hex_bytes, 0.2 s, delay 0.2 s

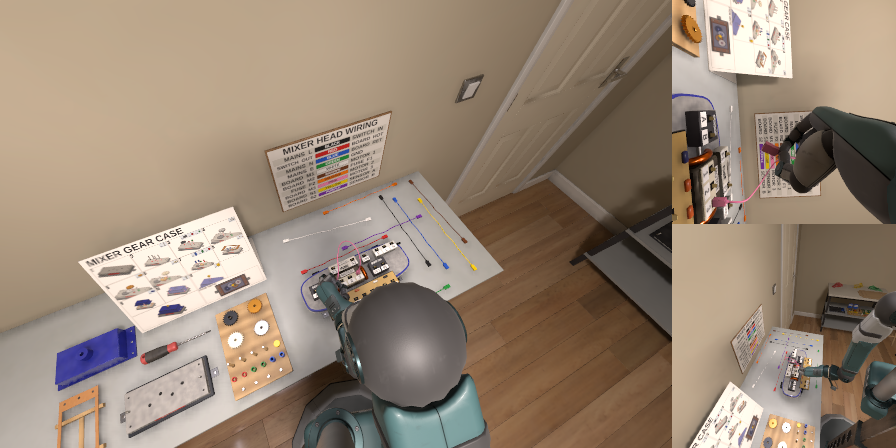R 3 714 261, 22 65 73, -77 -34 54, 0, tips 15 43 108, 19 52 110, 7 45 63. Base. Head 82 58. Camera 930, 0 85 53, 100 0 0

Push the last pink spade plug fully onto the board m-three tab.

7E07D780B7F07BE7EDFFF800800800800800800800800800800800800800800
